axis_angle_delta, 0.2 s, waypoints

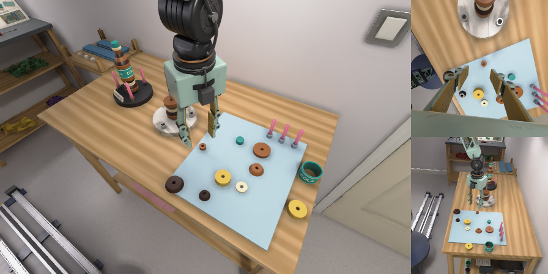R 684 -56 108, 1 1 -100, 87 -50 0, 70. Camera 365 -294 567, 53 36 -76, 53 -85 -3

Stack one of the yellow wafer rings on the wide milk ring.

position: -2.3 -5.1 -1.3; rotation: -0.90 0.43 -0.10 1.0
